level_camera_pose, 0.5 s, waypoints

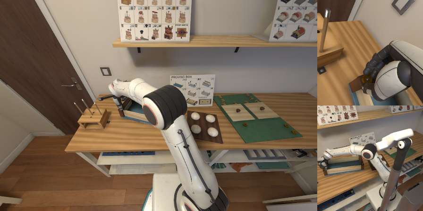R -312 607 614, -1 100 -1, -45 1 89, 20, tips 20 45 176, 34 85 178, 8 86 178, -15 61 79, -31 60 72. Base. Head 0 44. Camera 1615, 0 70 72, 100 0 0
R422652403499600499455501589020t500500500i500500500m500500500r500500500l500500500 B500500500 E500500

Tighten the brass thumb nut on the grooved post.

R422652404500600500518500598006t503518495i498492497m500492497l501500501
